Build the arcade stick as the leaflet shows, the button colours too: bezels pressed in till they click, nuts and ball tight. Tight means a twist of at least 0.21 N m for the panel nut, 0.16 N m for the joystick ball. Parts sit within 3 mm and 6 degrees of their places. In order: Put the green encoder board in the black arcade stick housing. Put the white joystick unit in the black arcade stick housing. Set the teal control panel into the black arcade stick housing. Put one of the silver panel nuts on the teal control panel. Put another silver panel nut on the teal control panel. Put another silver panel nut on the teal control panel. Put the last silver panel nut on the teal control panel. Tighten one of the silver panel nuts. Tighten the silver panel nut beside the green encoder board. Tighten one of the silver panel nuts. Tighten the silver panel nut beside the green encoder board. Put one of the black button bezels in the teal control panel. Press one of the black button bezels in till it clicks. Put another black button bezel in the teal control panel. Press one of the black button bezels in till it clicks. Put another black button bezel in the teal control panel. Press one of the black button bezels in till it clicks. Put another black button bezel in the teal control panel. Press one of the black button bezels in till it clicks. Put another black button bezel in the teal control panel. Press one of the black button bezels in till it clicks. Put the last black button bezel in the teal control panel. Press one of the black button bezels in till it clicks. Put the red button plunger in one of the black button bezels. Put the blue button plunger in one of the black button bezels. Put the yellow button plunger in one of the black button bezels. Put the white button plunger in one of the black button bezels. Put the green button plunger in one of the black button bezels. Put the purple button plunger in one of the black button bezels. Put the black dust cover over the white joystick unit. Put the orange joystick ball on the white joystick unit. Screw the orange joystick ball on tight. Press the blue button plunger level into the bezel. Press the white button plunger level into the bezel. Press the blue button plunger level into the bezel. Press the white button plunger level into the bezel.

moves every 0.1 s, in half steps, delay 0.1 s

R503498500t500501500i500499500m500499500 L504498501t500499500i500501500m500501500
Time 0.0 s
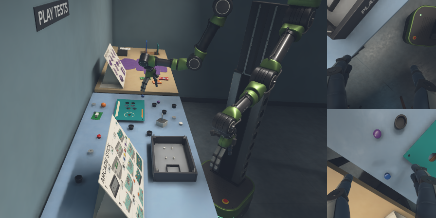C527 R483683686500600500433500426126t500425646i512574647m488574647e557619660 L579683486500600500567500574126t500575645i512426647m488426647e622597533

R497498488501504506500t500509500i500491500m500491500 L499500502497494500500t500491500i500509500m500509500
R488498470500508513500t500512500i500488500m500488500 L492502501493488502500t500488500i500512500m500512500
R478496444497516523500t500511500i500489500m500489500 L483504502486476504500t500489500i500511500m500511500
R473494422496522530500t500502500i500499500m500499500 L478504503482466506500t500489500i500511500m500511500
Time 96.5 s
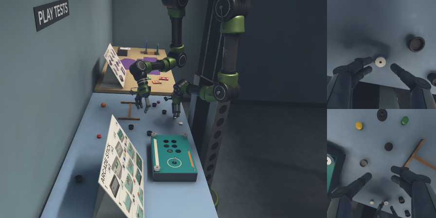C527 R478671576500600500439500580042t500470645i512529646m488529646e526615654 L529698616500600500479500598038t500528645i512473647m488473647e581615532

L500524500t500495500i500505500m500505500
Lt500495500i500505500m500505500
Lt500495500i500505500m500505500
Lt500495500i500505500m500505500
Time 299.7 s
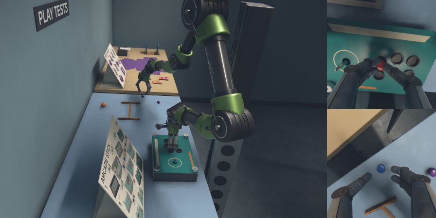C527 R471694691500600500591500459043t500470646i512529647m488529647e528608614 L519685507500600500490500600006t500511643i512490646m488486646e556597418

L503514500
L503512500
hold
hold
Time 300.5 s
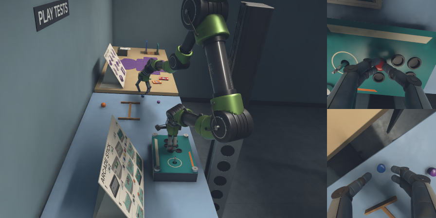C527 R471694691500600500591500459043t500470646i512529647m488529647e528608614 L519686507500600500490500600006t500510643i512489646m488485646e556597418

hold
hold
L507494501
L507480501
L512466502
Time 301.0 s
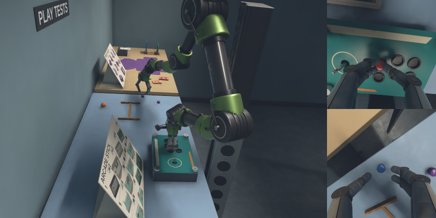C527 R471694691500600500591500459043t500470646i512529647m488529647e528608614 L519686507500600500490500600006t500510643i512489646m488485646e556597418

L514458501
L516460500
L511470499
L508480499
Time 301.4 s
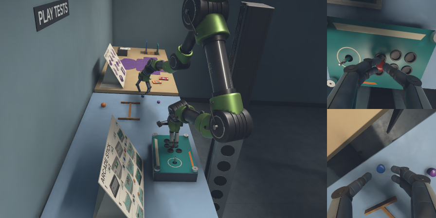C527 R471694691500600500591500459043t500470646i512529647m488529647e528608614 L521679507500600500490500599006t500511644i512490646m488486646e553595414

hold
hold
hold
hold
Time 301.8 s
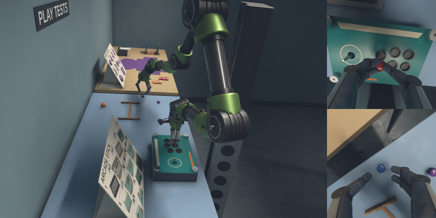C527 R471694691500600500591500459043t500470646i512529647m488529647e528608614 L522677507500600500490500599006t500511644i512490646m488486646e552595413

L492504491
L481508482
L468512469
L463516466
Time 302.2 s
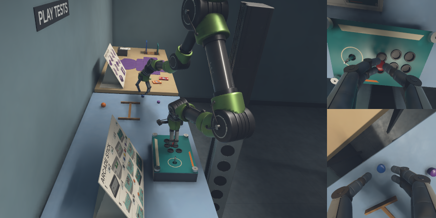C527 R471694691500600500591500459043t500470646i512529647m488529647e528608614 L519679505501600500490500599006t500511644i512490646m488486646e561595417

L464522469
L470526476
L481526485
L490524490
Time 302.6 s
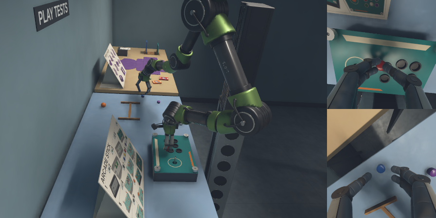C527 R471694691500600500591500459043t500470646i512529647m488529647e528608614 L514682501500600500490500599006t500511644i512490646m488486646e576595431

L497520495
L499514494
hold
hold
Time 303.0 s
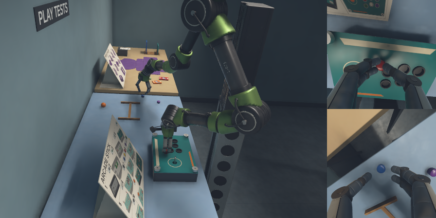C527 R471694691500600500591500459043t500470646i512529647m488529647e528608614 L513685501501600500490500599006t500511644i512490646m488486646e576596433

hold
hold
L501502498
Lt500494497i500505497m500508497
Lt500503499i500496499m500500499
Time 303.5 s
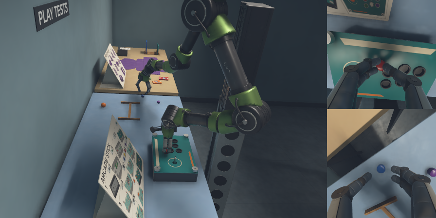C527 R471694691500600500591500459043t500470646i512529647m488529647e528608614 L513685501500600500490500599006t500511644i512490646m488486646e576596433

Lt500513502i500487501m500490501
Lt500517502i500483502m500487501
Lt500516502m500487501
Lt500508501m500493501
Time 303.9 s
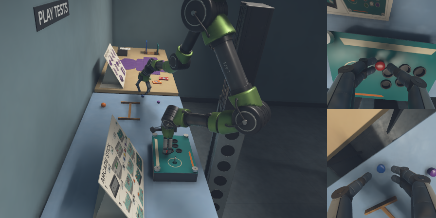C527 R471694691500600500591500459043t500470646i512529647m488529647e528608614 L513685500501600500490500599028t500523645i512478646m488477647e576596433

Lm500497500
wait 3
L506502499t500494500i500506500m500505500
L508506499
L510508500t500494500m500505500
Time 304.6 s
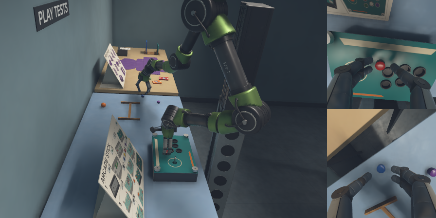C527 R471694691500600500591500459043t500470646i512529647m488529647e528608614 L513685501501600500490500599034t500526646i512475647m488474647e576596432

L506508499t500494500i500506500m500505500
Lt500494500i500506500m500505500
Lt500494500i500506500m500505500
Lt500494500i500506500m500505500
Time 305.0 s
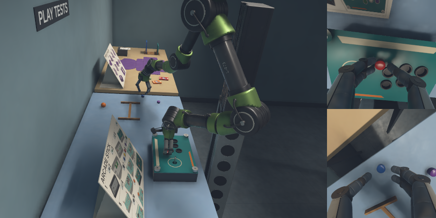C527 R471694691500600500591500459043t500470646i512529647m488529647e528608614 L514687501501600500490500600021t500519646i512482647m488480647e575596431

Lt500499500i500501500m500505500
Li500501499m500505500
Lt500495498i500505498m500503499
Lt500489496i500509497m500505498
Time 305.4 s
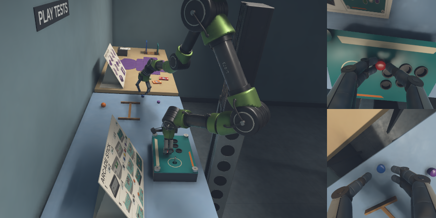C527 R471694691500600500591500459043t500470646i512529647m488529647e528608614 L514687501500600500490500599018t500518646i512483647m488484647e575596431

Lt500487495i500510497m500506497
Lt500494498i500504499m500503499
Lt500502500i500499500m500501500
Lt500504501i500498500m500499501
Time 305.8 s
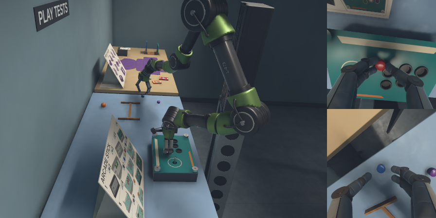C527 R471694691500600500591500459043t500470646i512529647m488529647e528608614 L514687501501600500490500599016t500516645i512484647m488483647e575596431

Lt500505501i500497500m500498501
Lt500505500i500496500m500496500
Lm500496500
Lt500502499m500497499
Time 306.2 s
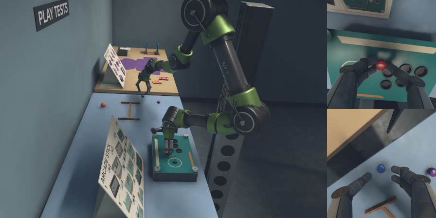C527 R471694691500600500591500459043t500470646i512529647m488529647e528608614 L514687501501600500490500599024t500522646i512480647m488481648e575596431

Lt500500499
Lt500499500m500500499
L501502498
hold
hold
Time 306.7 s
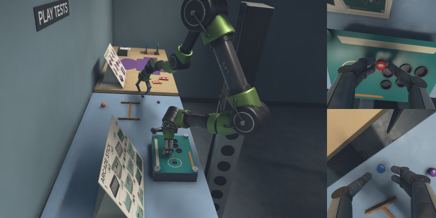C527 R471694691500600500591500459043t500470646i512529647m488529647e528608614 L514687501501600500490500599026t500522646i512479647m488479646e575596431

hold
Lt500495500i500506499m500504500
hold
Lt500494499i500506499m500505500
Lt500494500i500505500m500505500
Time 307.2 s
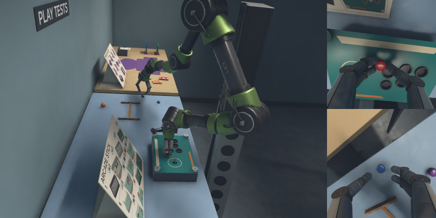C527 R471694691500600500591500459043t500470646i512529647m488529647e528608614 L514687501501600500490500599019t500518646i512483647m488482646e575596431

Lt500499500i500499500m500505500
Lt500495498i500504499m500503499
Lt500490495i500508497m500507497
hold
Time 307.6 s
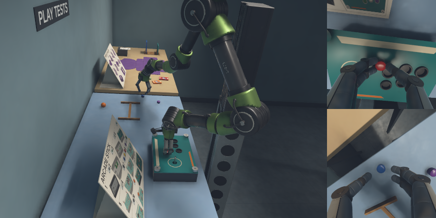C527 R471694691500600500591500459043t500470646i512529647m488529647e528608614 L514687501501600500490500599016t500516645i512484647m488483647e575596431

hold
Lt500491497i500509497m500508497
hold
L501496498
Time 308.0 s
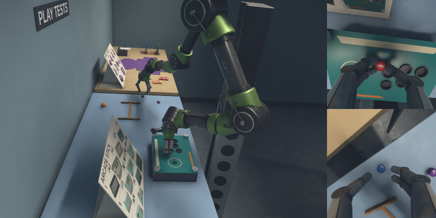C527 R471694691500600500591500459043t500470646i512529647m488529647e528608614 L514687501501600500490500599015t500516645i512484647m488483646e575596431

L501484498
L504468501
L520456513t500490497i500509497m500509497
L536454526
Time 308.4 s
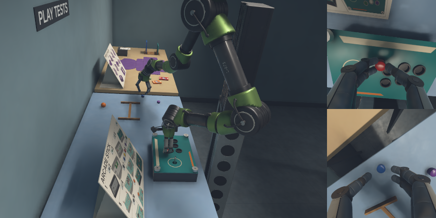C527 R471694691500600500591500459043t500470646i512529647m488529647e528608614 L515683501501600500490500599015t500516645i512484647m488484646e574595428

L539458531502500501500i500510496
L533466529t500489496
L524476522m500510497
L519484515
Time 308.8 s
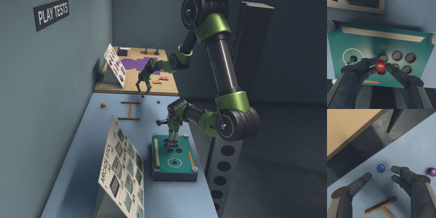C527 R471694691500600500591500459043t500470646i512529647m488529647e528608614 L520677506500600500490500599015t500516645i512485646m488484646e556594414

L513490510i500510496
Lt500488495m500510496
hold
Li500511496
